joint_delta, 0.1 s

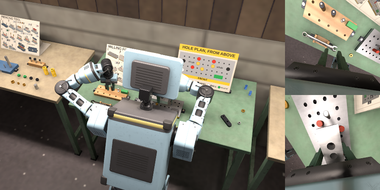R joints 125 12 -86 96 94 -94 -4, 465 10 77, 0 0 -100, 100 -2 0, 56. L joints 139 74 -82 126 -71 106 -110, 379 338 166, 0 0 -100, 24 -97 0, 29. Torso joints 344. Base. Camera -763 -315 1468, 64 24 -73, 31 -95 -4

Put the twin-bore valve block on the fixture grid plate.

R502501502501501499501490 B500500500
